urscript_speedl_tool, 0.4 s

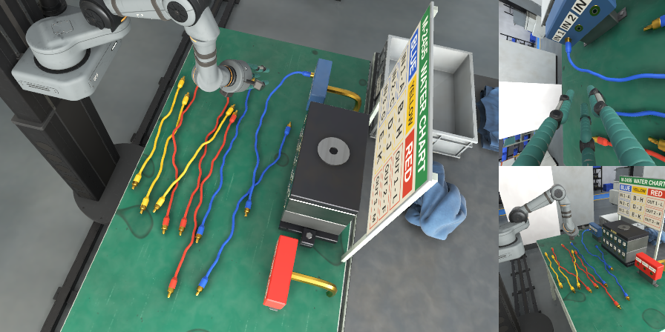R 102 976 890, 60 58 56, 38 41 -83, 33. Base. Camera 1081, 5 88 48, 100 -6 0

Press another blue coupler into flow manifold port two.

speedl(in_tool([-0.081, 0.012, -0.035, 0.49, -0.28, -0.41]), a=5)
rq_move(190)
set_base([0.000, 0.000, 0.000])
